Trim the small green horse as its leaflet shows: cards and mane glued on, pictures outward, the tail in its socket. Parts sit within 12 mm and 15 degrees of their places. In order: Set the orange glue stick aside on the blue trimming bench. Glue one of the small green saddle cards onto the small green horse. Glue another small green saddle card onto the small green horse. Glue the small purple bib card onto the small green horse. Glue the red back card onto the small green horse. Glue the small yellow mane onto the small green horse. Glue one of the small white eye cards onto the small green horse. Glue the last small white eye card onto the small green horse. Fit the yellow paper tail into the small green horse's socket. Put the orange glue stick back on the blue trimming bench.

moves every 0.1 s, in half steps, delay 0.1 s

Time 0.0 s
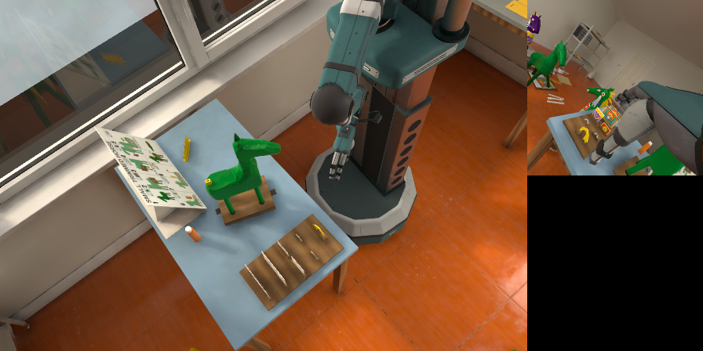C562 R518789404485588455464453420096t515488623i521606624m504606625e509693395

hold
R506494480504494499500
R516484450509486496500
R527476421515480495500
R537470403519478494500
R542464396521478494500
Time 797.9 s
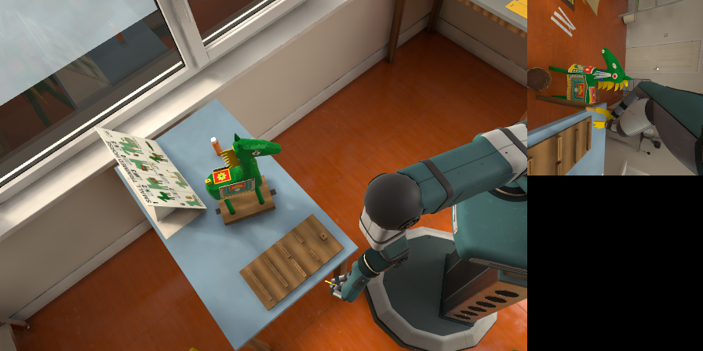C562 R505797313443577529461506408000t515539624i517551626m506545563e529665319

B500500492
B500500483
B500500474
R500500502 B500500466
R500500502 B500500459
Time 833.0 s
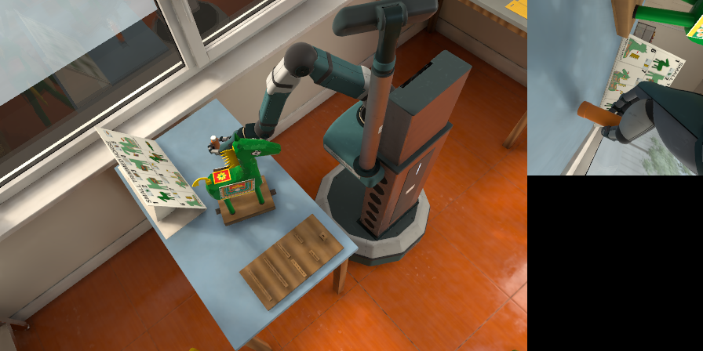C562 R401830463427543554441500419021t515526624i521563626m504562625e492723461

hold
R510488508500502502500
R519476514
R529468523500504500500
R535468530500506500500
R542472536500508500500
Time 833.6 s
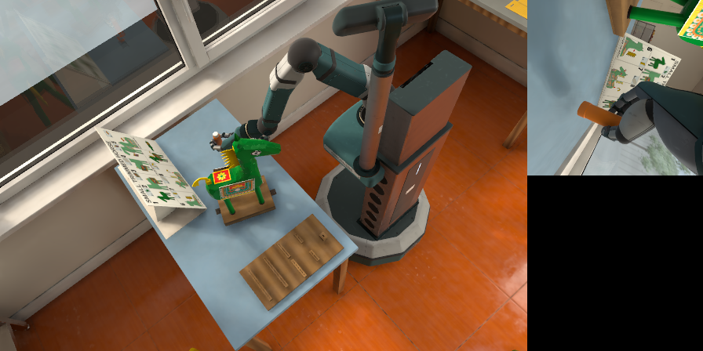C562 R405825465428543555439500420021t515526624i521563626m504562625e496719462

R547476539500508500500
R549480541500508500500
R550484543500510500500t503517496
R549488541500510500500
R547492539500508500500
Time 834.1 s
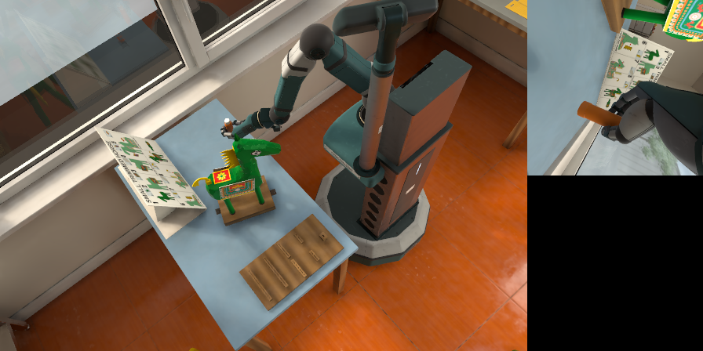C562 R418819475432543560434500425021t515526624i521563626m504562625e505712466

R539494533500508500500
R529496525500506500500
R515496515
R506500507
hold
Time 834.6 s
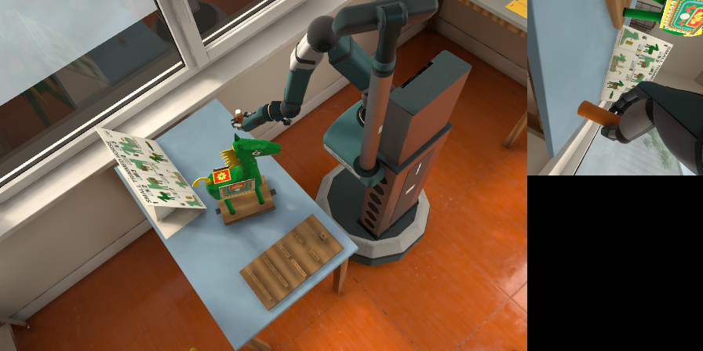C562 R427818482435543563430499429021t516526625i521563626m504561625e510709468

R500500502
hold
B494500499
B484500498
B473500497
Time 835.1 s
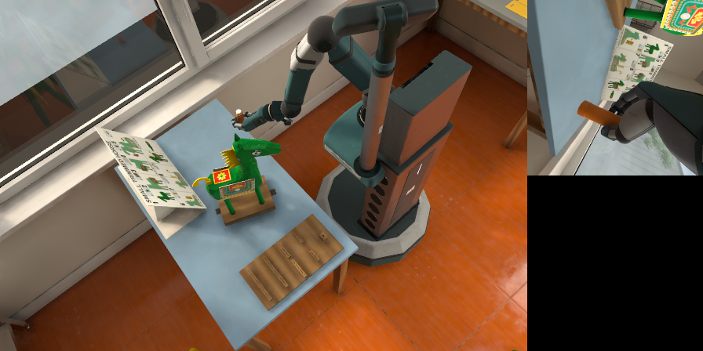C562 R428818482436543564429499429021t516526625i521563626m504561625e511709468

B463500495
B455500494
B447500493
B440500491
B436501490
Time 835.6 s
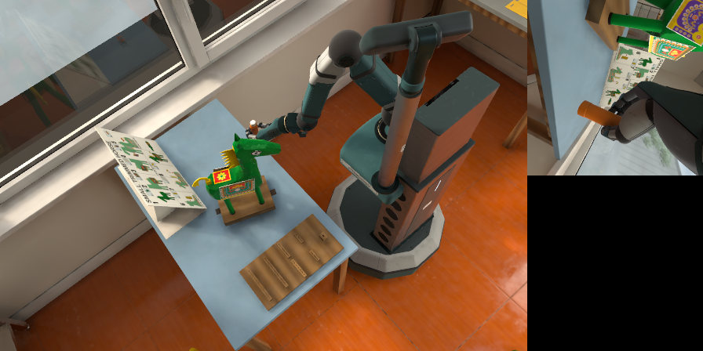C562 R444818466437543565428499431021t516526625i521563626m504561625e524709452

Rt501517495m500496499 B434501490
B434501492
B436500492
B439500492
B444500492
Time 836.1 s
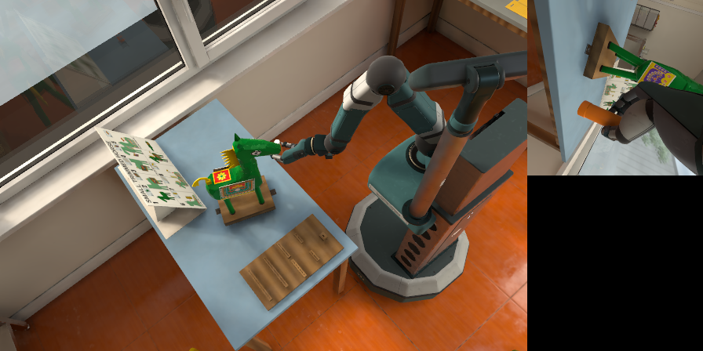C562 R464818444439543567426499433021t515526624i521563626m504562625e546709426

B452500492
B461500494
B470500495
B481500497
B492500500
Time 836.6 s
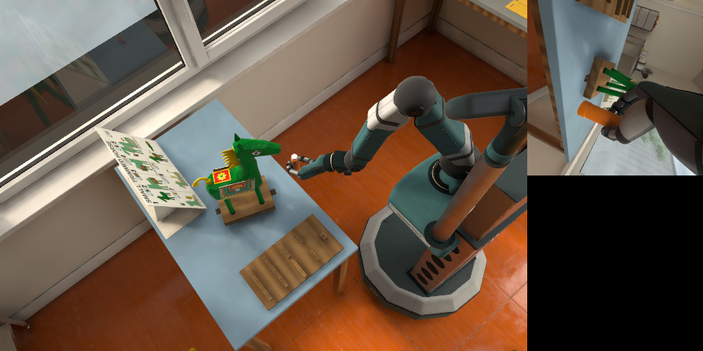C562 R480818427441543569424499435021t515526624i521563626m504562625e561709407

B499500508
B500500522
B500500538
R501498496 B500500551
R500500498 B500500561
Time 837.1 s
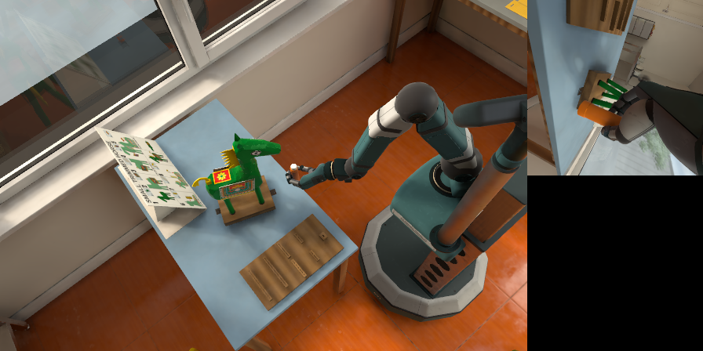C562 R479818418437543565428499430021t515526624i521563626m504562625e561709402

B500500567
B500500570
B500500567
B501500560
B501500549
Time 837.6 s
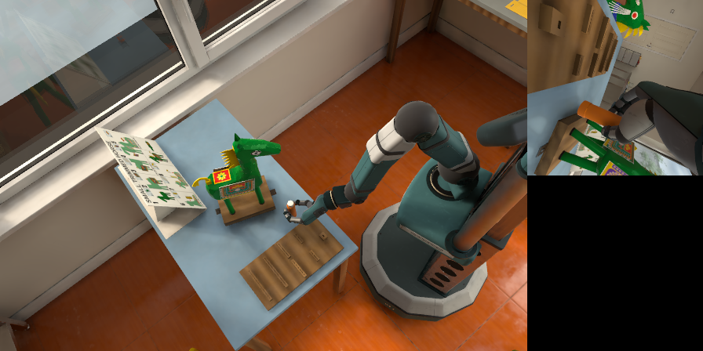C562 R475818380422543545450499414021t515526624i521563626m504562625e559709388

B500500536
B499500520
R500498502
hold
hold
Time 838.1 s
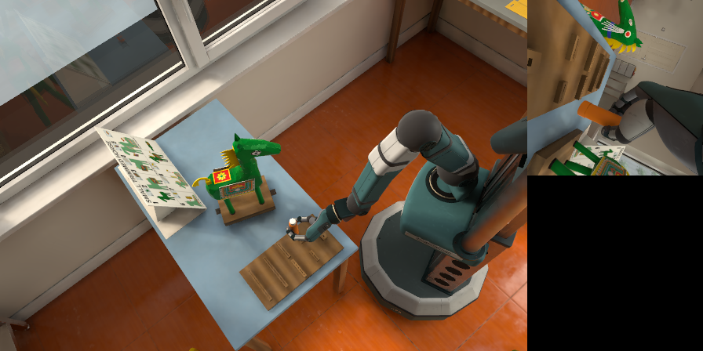C562 R476818367418543538458499409021t515526624i521563626m504562625e559709382

R500500500
hold
hold
Rt503516495
hold
hold
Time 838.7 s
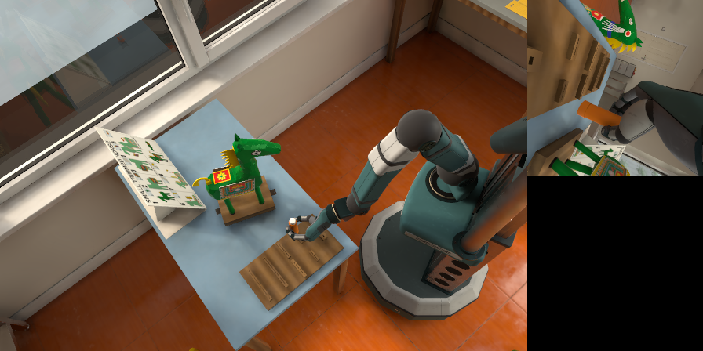C562 R476818367418543538458499409021t516526624i521563626m504562625e559709382

hold
R485500499
R467500497
R450500494500502500500
R439500492
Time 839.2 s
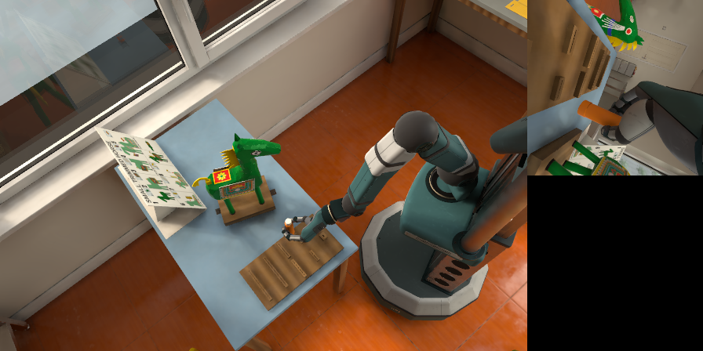C562 R471818367418543539457500410021t516526624i521563626m504561625e558710382

R435500491500502500500
R431500492
R429500492500502500500
R429500492t501516496
R431500494500502500500
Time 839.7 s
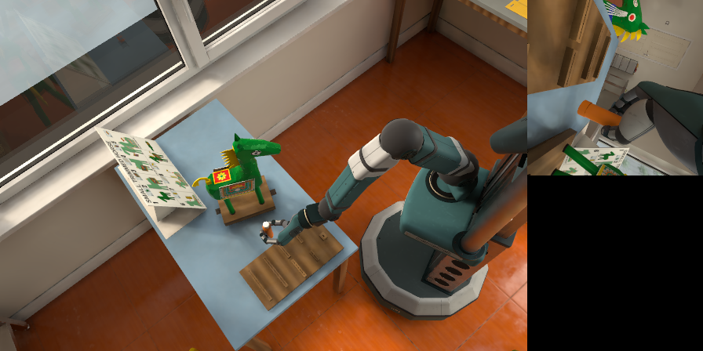C562 R452818365419543540455500411021t516526624i521563626m504561625e550715381

R429500494
R429502494500502500500
R429504494
R430504496500502500500
R430506496500502500500
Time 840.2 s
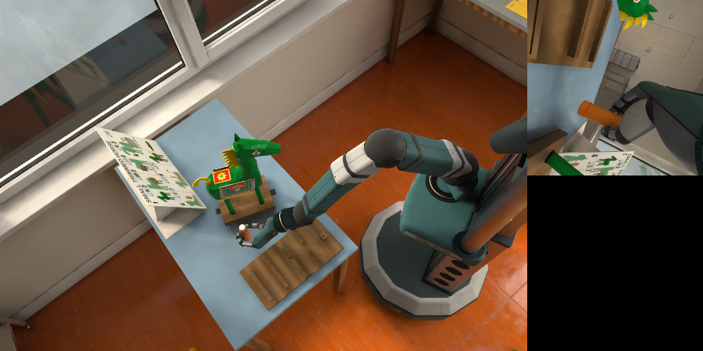C562 R432819364420543542453500411021t516526624i521563626m504561625e541723380

R430508496500502500500
R430508498500502500500
R431508500500502500500
R431510502500502500500
R431512504498502500500
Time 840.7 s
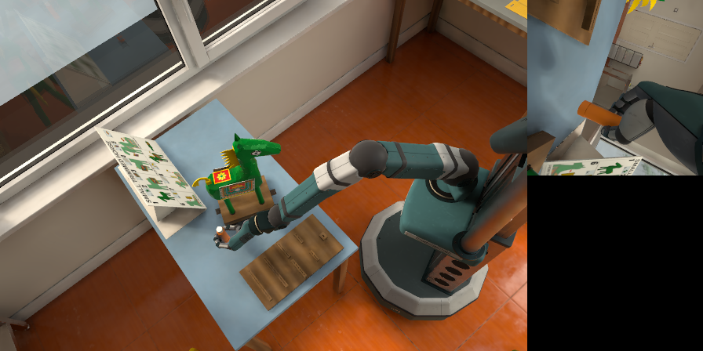C562 R412821364421543544451501413021t516526624i521563626m504561625e532735380

R432512506498504502500
R433514510
R433516512500502500500
R437518513500504500500
R446518515
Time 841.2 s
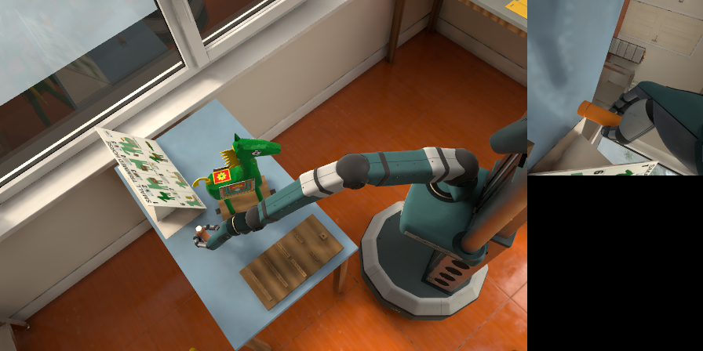C562 R395825367423543546449500414021t516526624i521563626m504561625e523752381

R460518512500502502500
R471516506
R478514504
R486512503500500500500
R494508501
